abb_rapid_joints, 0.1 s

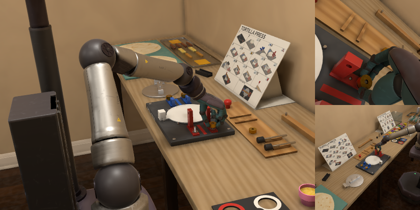R joints -87 42 -52 89 6 38 50, 465 401 50, -1 1 -100, 100 -5 -1, 18, tips 15 31 123, 25 63 125, 6 64 124, -9 40 61, -21 40 55. Torso joints 582. Base. Camera -12 -822 682, 20 90 -39, 97 -25 -7
MoveAbsJ [-87.4,42.0,-51.9,88.5,5.9,38.2,49.8], vmax, fine, tool0;
g_MoveTo 17.6;
Set_thumb [14.7,30.9,123.3];
Set_index [24.6,63.4,124.7];
Set_middle [6.0,63.6,124.2];
Set_ring [-9.4,39.8,61.2];
Set_little [-20.8,40.0,55.4];
Set_torso [581.7];
Set_base [0.0,0.0,0.0];

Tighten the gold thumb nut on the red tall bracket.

MoveAbsJ [-88.7,54.1,-60.2,74.9,9.8,62.9,76.1], vmax, fine, tool0;
g_MoveTo 2.5;
Set_thumb [17.7,56.3,113.8];
Set_index [21.5,50.3,120.7];
Set_middle [5.3,51.0,119.2];
Set_ring [-9.4,39.8,58.5];
Set_little [-20.8,39.8,53.4];
